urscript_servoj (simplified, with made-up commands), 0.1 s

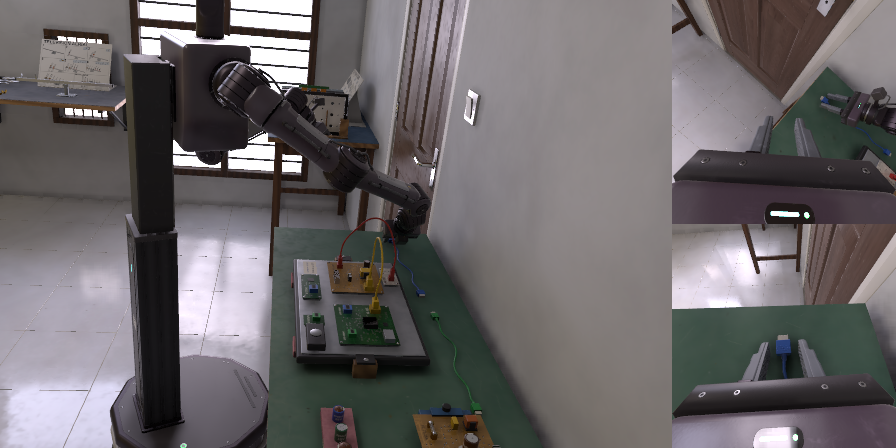R joints 52 28 -69 43 -47 21 -159, 618 -132 16, 23 69 -69, 95 -31 1, 39. L joints 10 13 -36 131 -22 -104 77, 439 45 252, 57 0 -82, 24 -96 17, 30. Torso joints 831. Base. Camera -361 -1494 768, 45 80 -40, 89 -45 9
right: servoj([0.9019, 0.4849, -1.2012, 0.7496, -0.8290, 0.3643, -2.7671])
right: rq_move(166)
left: servoj([0.1721, 0.2249, -0.6351, 2.2787, -0.3893, -1.8068, 1.3413])
left: rq_move(187)
set_torso([0.831])
set_base([0.000, 0.000, 0.0000])

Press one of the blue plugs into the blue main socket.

right: servoj([0.9003, 0.4883, -1.2001, 0.7548, -0.8294, 0.3630, -2.7658])
left: servoj([0.1725, 0.2234, -0.6340, 2.2788, -0.3889, -1.8078, 1.3399])
